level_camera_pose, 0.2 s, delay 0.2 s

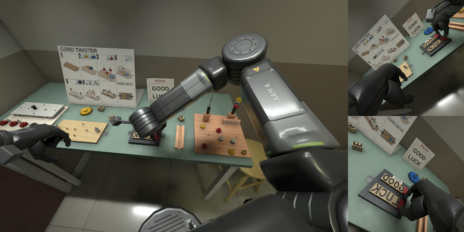R -83 473 340, 0 100 0, 9 0 100, 13, tips 15 28 125, 15 67 125, 7 44 75, -10 40 66, -22 39 60. L -360 381 203, 0 100 0, -15 0 -99, 24, tips 16 -20 124, 16 -73 125, 6 -43 74, -10 -40 66, -21 -39 59. Base. Head -20 45. Camera 526, 1 73 69, 100 -1 0
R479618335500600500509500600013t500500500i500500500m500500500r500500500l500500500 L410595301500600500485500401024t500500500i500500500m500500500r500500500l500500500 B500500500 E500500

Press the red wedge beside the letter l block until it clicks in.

R479619335500600500509500600002t500508499i501492499m499500500r499500500l500499500 E501500
